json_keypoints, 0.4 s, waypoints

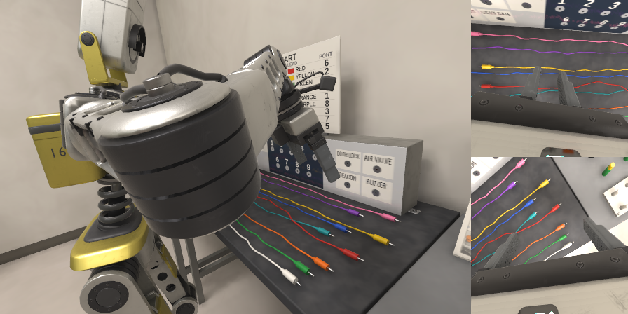R 428 -269 225, 42 -4 -91, -10 -100 0, 110. L 427 272 225, 42 4 -91, 10 -99 0, 30. Base. Camera 177 -637 371, 23 94 -26, 96 -27 -12
{"right": {"points": [377.9, -264.4, 333.7, 434.5, -204.6, 224.8, 421.6, -334.0, 224.7]}, "left": {"points": [376.2, 267.0, 333.5, 429.1, 247.6, 224.7, 424.0, 296.9, 224.7]}, "base": [0.0, 0.0, 0.000]}

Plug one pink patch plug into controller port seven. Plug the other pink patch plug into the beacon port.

{"right": {"points": [378.0, -264.5, 333.6, 434.6, -204.7, 224.8, 421.8, -334.0, 224.6]}, "left": {"points": [376.6, 266.7, 333.4, 429.5, 247.4, 224.5, 424.4, 296.7, 224.6]}, "base": [-0.1, 0.0, 0.198]}
